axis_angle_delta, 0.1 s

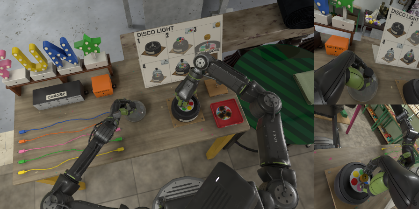R 506 -58 96, 0 1 -100, -63 78 1, 27, tips 14 26 124, 23 68 125, 7 68 126, -10 41 66, -22 39 60. L 544 193 93, 22 -76 -61, -96 -28 0, 10, tips 15 -29 124, 15 -63 126, 6 -45 63, -10 -43 56, -22 -42 51. Base. Camera 81 135 1084, 41 -5 -91, -21 -98 -4

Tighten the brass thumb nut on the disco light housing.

right position: 0.0 -0.1 0.1; rotation: -0.25 -0.11 0.96 3.3; thumb: 0.0 0.0 0.0; index: 0.0 0.0 0.0; little: 0.0 0.0 0.0
left position: 0.0 0.0 0.0; rotation: -0.59 -0.68 -0.43 0.1; gripper: 0.0; thumb: 0.1 -1.1 -0.3; index: 0.2 1.1 -0.3; middle: 0.0 0.0 0.0; ring: 0.0 0.0 0.0; little: 0.0 0.0 0.0
base: 0.0 0.0 0.0
